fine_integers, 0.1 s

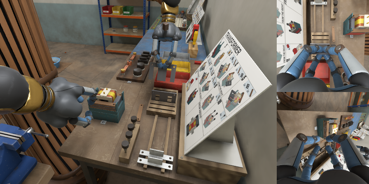R 476 -234 185, -6 70 -71, 66 56 50, 35, tips 0 -27 179, 28 0 179, 0 28 179, -28 0 178. L 673 105 213, 4 -43 -90, -65 -70 30, 7, tips 0 14 177, 13 1 177, -1 -13 178, -14 -1 177. Base. Camera 788 -573 542, -27 77 -58, 95 32 0
47581,-23441,18489,-9079,-24793,-9874,3502,0,-2702,17863,2774,39,17881,-33,2760,17896,-2756,4,17848,67338,10488,21299,25664,-9336,2684,740,0,1372,17720,1295,142,17663,-133,-1329,17751,-1359,-138,17718,0,0,0

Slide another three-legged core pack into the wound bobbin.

47569,-23441,18466,-9082,-24799,-9859,3482,0,-2711,17863,2754,49,17876,-46,2727,17890,-2763,24,17885,62801,9132,22363,24222,-8919,3342,0,0,403,17119,95,-346,16963,177,151,16865,46,450,16908,8,3,1
